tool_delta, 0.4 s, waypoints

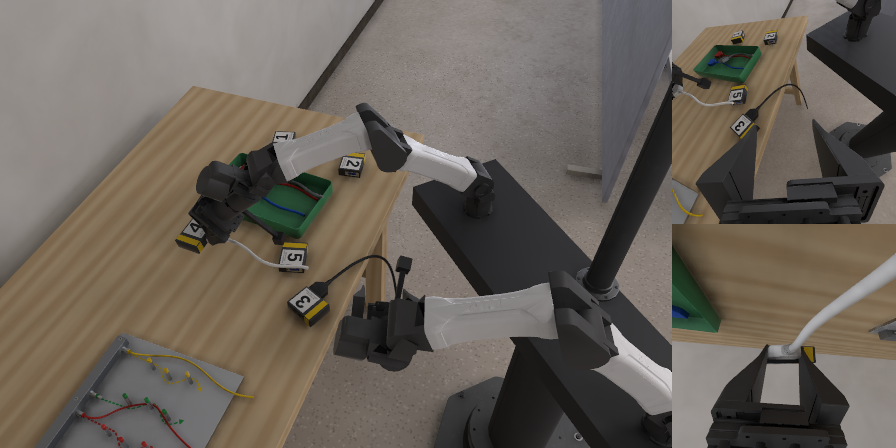R -308 986 886, -68 70 21, -31 -1 -95, 41. L 53 910 662, -6 59 80, 99 14 -3, 75. Camera 1096, -3 73 68, 100 4 0

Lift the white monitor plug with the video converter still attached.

R574502386508505487490 L492519498491508495500
